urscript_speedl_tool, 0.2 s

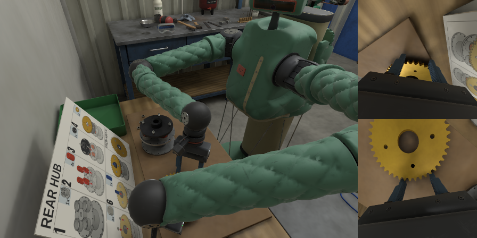R 25 583 426, -10 96 -26, -93 0 36, 61. L -38 582 262, 10 96 26, -93 0 36, 60. Camera 616, -1 63 77, 100 1 0

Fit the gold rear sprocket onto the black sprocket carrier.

speedl(in_tool([0.036, 0.009, -0.137, 0.04, 0.02, -0.10]), a=5) # right
rq_move(115) # right
speedl(in_tool([-0.046, -0.006, -0.133, -0.05, -0.03, -0.14]), a=5) # left
rq_move(116) # left
